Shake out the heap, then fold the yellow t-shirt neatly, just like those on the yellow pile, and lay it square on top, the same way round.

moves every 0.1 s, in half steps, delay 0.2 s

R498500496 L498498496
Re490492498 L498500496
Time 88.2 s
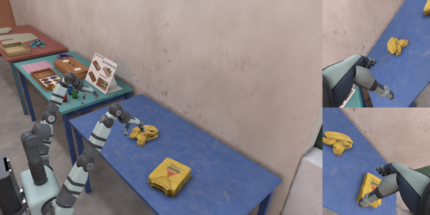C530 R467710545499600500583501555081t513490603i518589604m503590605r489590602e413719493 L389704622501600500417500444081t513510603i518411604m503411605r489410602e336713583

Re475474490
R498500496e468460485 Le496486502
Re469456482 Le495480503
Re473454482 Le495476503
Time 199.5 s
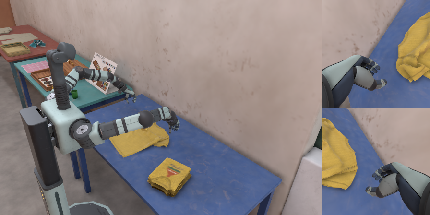C530 R522749604490599505549500587030t513518605i517561605m503561606r490561602e483673522 L445747698504599489407500464030t513482604i518439606m503439605r490439602e362673664

R484498486500496500500 L470498475500496500500 B512511491
R485498488500496500500 L471498479 B512511490
R484498490500496500500 L474498480498496501500 B512510490
R486498489 L473498478 B512509491
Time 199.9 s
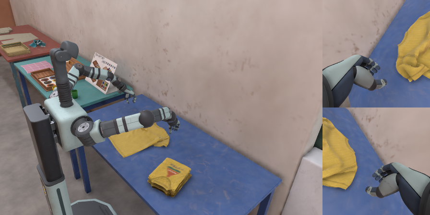C530 R522749604490599505548500587030t513518605i517561605m503561606r490561602e484672522 L445747697504599489407500464030t513482604i518439606m503439605r490439602e359671671

R487498488500496500500 L475498477500496500500 B512509492
R487500487 L476498479e475506504 B511509492
R487500488500498500500 L478498482500498500500 B509508493
R488498490500498500500 L479498486500498500500 B508507494
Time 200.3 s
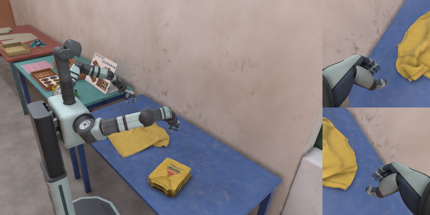C530 R522749604490599505549500587030t513518605i517561605m503561606r490561602e485671522 L446747698504599489407500464030t513482604i518439606m503439605r490439602e358670679

R489496492 L484496486500498500500 B507506494
R492498493501498502500 L487498487500498500500 B506505495
R495500494 L490500489500498500500 B505504497
R496500496500498500500 L492500493 B503503498
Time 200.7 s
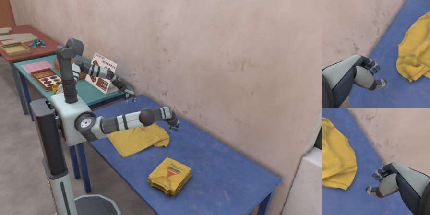C530 R522749604490599505549500587030t513518605i517561605m503561606r490561602e485671522 L446747698505599489406500465030t513482604i518439606m503439605r490439602e357671684

hold
hold
R497498495 L498496496
hold
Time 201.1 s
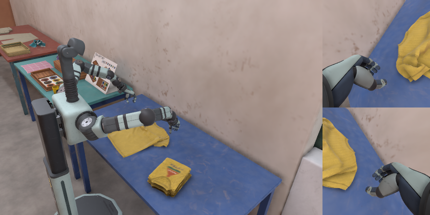C530 R522749604489599505549501587030t513518605i517561605m503561606r490561602e485671523 L446748698504599488407500464030t513482604i518439606m503439605r490439602e356671686

hold
hold
hold
hold
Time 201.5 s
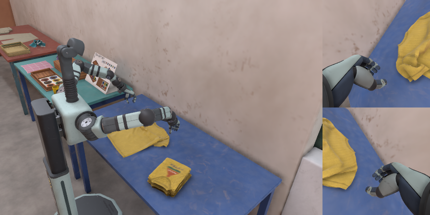C530 R522749604490599505549500587030t513518605i517561605m503561606r490561602e485671522 L446747698504599489407500464030t513482604i518439606m503439605r490439602e357671686

R495504498500498500500t500502500i500498500m500497500r500498500 L499502494t500498500i500503500m500502500r500502500
R491510500502494499500t500505500i500495500m500495500r500496500 L499510489t500495500i500505500m500505500r500505500
R486520503502488499500t500503500i500498500m500498500r500495500 L501522484t501490498i500506499m500503499
R481528503502484499500t501511498i500495499m500497499 L500530478501500497500t500499500i500502500m500501500r499500500
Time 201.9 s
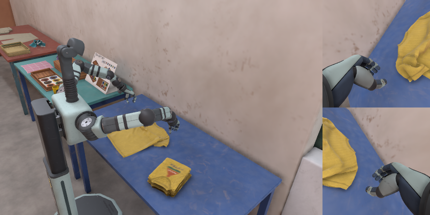C530 R521750604489599505547500588028t513519605i517560605m504559606r490560602e485671523 L446748697505599489407500464028t513481604i518441606m503441605r490440602e357671686

R476536505502480499500t500501500i500499500m500499500r500499500 L500536473501498497500t500501500i500501500r500501500
R471540505502480499500t500505499i500497500m500498500 L500538473501498497500t501489497i500507498m500504499
R471540505504478498500t501512496i500492498m500495498 L501540470t500501500i499500500m500501500r500501500
R473540505504478500500t500498500i501500500m499500500 L501540470501500497500t500496500i500502500m500501500
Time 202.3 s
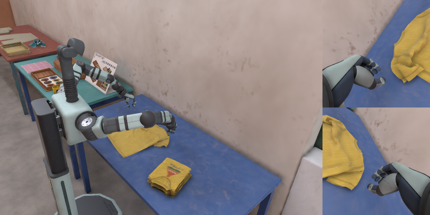C530 R517756605489599505536499593018t513525604i517556605m504556605r490556602e486674523 L446755693506599489407501464020t513477604i518445605m503443605r489443602e358673687

R474540506503478501500i500503501m500501501 L503540470503498496500t499506502i500496501
R474538506502480499500 L503540470
R476536505504480498500m500501500 L502538472501500497500
R478532505504482498500 L499532476501500497500
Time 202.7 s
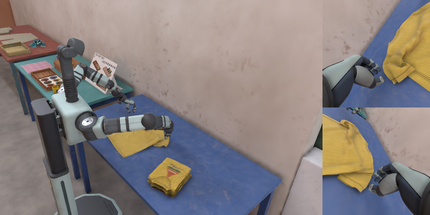C530 R511765607488599505520497598017t513525604i518555605m503555605r490557602e487679525 L447764687508599490407503463017t513475604i518446605m503445605r489444602e361677687

R481524503502488499500 L500524482
R487514502500492500500 L501514488
L499506494
hold
